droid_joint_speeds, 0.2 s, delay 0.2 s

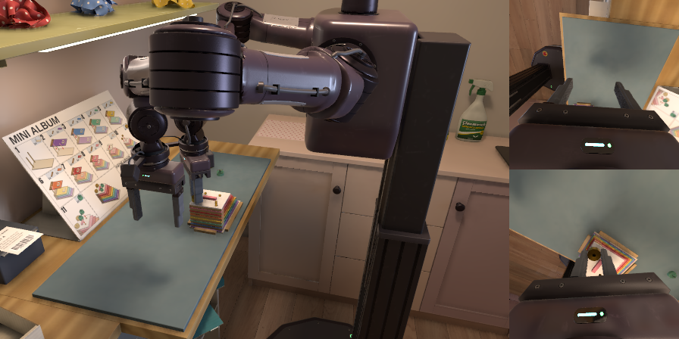R joints 98 -3 -110 92 -69 8 -32, 395 78 109, 0 0 -100, 60 -80 0, 25. L joints 118 61 -124 121 -76 7 56, 402 270 167, 0 0 -100, 100 -2 0, 80. Torso joints 793. Base. Camera 68 868 615, 20 -87 -46, -97 -23 2

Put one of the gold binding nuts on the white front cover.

[0.08, -0.01, -0.02, 0.05, 0.01, 0.04, 2.12, 0.89, 0.04, 0.00, 0.02, 0.01, -0.04, 0.04, 0.01, 0.28, -0.017, 0.000, 0.000, 0.00]
